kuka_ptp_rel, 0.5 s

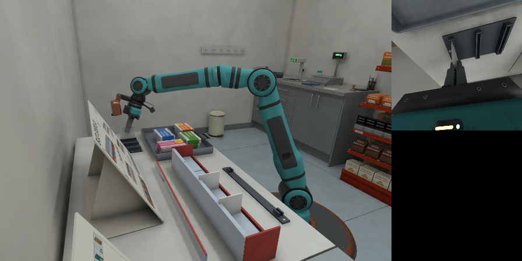R joints 53 18 82 12 63 -36, 606 -650 66, 33 -12 -94, 36 93 0, 2. Base. Camera 1144 365 455, -67 -67 -33, -72 70 3

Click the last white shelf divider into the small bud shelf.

PTP_REL {A1 -3.88, A2 -6.25, A3 3.62, A4 -1.53, A5 1.83, A6 4.76}
GRIP(0.2)
